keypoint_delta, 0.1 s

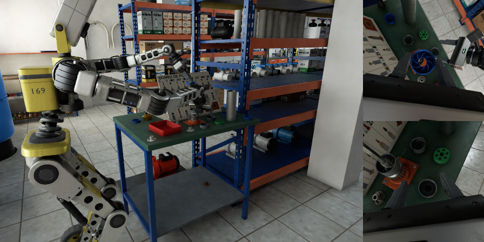R 121 344 1240, 26 71 65, 93 0 -37, 68. L 48 176 1330, 58 81 -8, -13 -1 -99, 52. Base. Camera 426, -1 30 95, 100 2 0

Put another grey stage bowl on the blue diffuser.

R500519499500500501500500501 L520506498506499513498498505 B500500500
